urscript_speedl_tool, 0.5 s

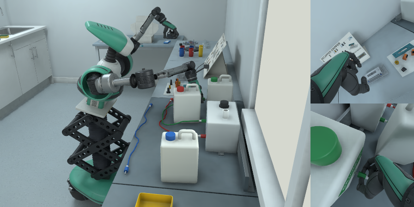R 265 706 1582, 42 87 26, -11 34 -93, 4, tips 18 33 107, 19 58 108, 6 45 62, -10 43 56, -22 42 51. L 102 450 2103, 1 100 0, -99 1 16, 18, tips 17 -24 106, 17 -70 108, 6 -43 74, -10 -40 66, -21 -39 59. Base. Camera 1600, -1 41 91, 100 2 0

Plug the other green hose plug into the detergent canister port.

speedl(in_tool([0.001, 0.001, 0.000, 0.00, 0.00, 0.00]), a=5) # right
rq_move(255) # right
set_thumb([0.002, 0.019, -0.017]) # right
set_index([0.003, -0.015, -0.014]) # right
set_middle([0.000, 0.000, 0.000]) # right
set_ring([0.000, 0.000, 0.000]) # right
set_little([0.000, 0.000, 0.000]) # right
speedl(in_tool([0.000, 0.000, 0.000, 0.00, 0.00, 0.00]), a=5) # left
rq_move(206) # left
set_thumb([0.000, 0.000, 0.000]) # left
set_index([0.000, 0.000, 0.000]) # left
set_middle([0.000, 0.000, 0.000]) # left
set_ring([0.000, 0.000, 0.000]) # left
set_little([0.000, 0.000, 0.000]) # left
set_base([0.000, 0.000, 0.000])
